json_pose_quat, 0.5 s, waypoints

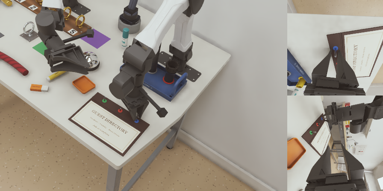R 414 121 122, 26 94 -21, 1 22 98, 36. L 399 337 26, -1 -1 -100, 95 -32 -1, 20. Camera 974 633 884, -59 -29 -75, -58 81 13
{"right": {"position": [0.414, 0.121, 0.122], "rotation": [0.096, 0.086, 0.774, 0.620], "gripper": 0.036}, "left": {"position": [0.399, 0.337, 0.026], "rotation": [0.000, -0.813, -0.583, 0.008], "gripper": 0.020}}

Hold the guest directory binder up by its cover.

{"right": {"rotation": [0.096, 0.086, 0.774, 0.619]}, "left": {"position": [0.399, 0.337, 0.017]}}
